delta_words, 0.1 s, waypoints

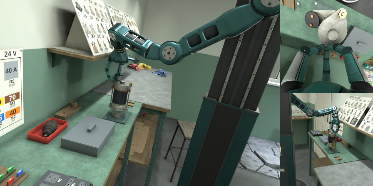R -90 249 931, -7 100 1, -34 -1 -94, 7, tips 0 -12 151, 10 6 151, -10 6 152. Base. Camera 462, 6 31 95, 98 -18 0

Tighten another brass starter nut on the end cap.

R tipnear 3 cw 39 open 6t500522487i476486482m526484480 B500500500
